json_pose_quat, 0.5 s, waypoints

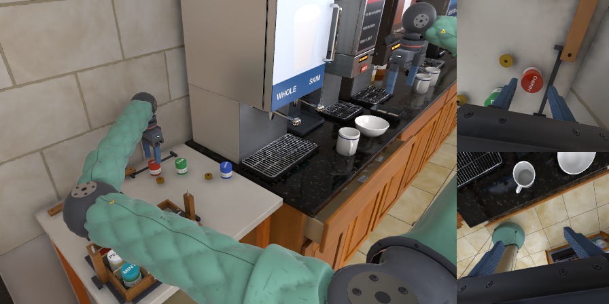R 508 -538 329, 0 0 -100, 0 -100 0, 110. L 990 166 73, 0 0 -100, 98 18 0, 56. Base. Camera 6 503 717, 70 -48 -53, -58 -82 -2
{"right": {"position": [0.508, -0.538, 0.329], "rotation": [0.000, -1.000, 0.000, 0.001], "gripper": 0.110}, "left": {"position": [0.990, 0.166, 0.073], "rotation": [0.001, -0.640, -0.768, 0.001], "gripper": 0.056}, "base": [0.000, 0.000, 0.000]}

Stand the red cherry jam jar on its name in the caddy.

{"left": {"position": [0.989, 0.165, 0.048], "rotation": [0.000, -0.640, -0.768, 0.000]}}
